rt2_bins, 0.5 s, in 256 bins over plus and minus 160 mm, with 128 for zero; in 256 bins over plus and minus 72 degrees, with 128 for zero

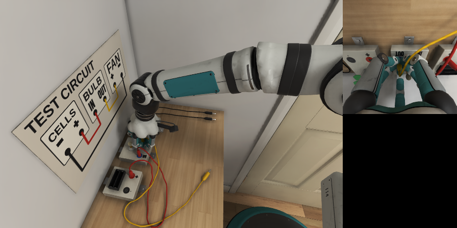R 740 37 906, 15 6 -99, 61 78 14, 6, tips 0 -12 144, 9 -2 143, 6 8 143, -6 10 143, -11 -4 144. Camera 464 326 1452, 33 -61 -72, -88 -47 -1

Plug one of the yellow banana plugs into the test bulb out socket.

0 128 128 128 128 128 128 220 128 119 133 140 124 135 136 139 135 121 138 135 116 124 135
